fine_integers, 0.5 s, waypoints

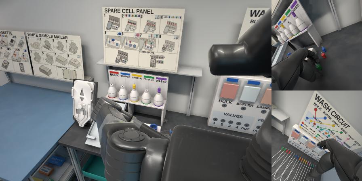R 449 -228 1345, -1 0 -100, 100 0 -1, 96, tips 15 -12 123, 21 106 124, 4 106 125, -13 107 122, -28 104 102. L 423 187 844, 30 2 -95, -82 -50 -27, 28, tips 15 -24 124, 24 -67 125, 6 -67 125, -10 -41 66, -21 -39 60. Base. Camera -209 125 1567, 80 28 -53, 32 -95 -2
44948,-22826,134467,-22180,-22179,35,9600,1496,-1195,12309,2112,10563,12425,395,10617,12531,-1254,10667,12163,-2815,10435,10223,42324,18733,84359,-25523,14695,-3727,2788,1504,-2417,12419,2419,-6690,12535,614,-6719,12514,-1018,-4057,6559,-2145,-3903,5970,0,0,0

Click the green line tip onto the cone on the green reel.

44949,-22838,134440,-22188,-22180,43,9600,1493,-1193,12310,2112,10562,12425,393,10616,12531,-1256,10666,12164,-2816,10434,10224,42400,18791,83961,-25517,14682,-3745,1223,1516,-3150,12423,2363,-5736,12543,613,-5760,12520,-1024,-4057,6556,-2117,-3906,5986,6,18,1
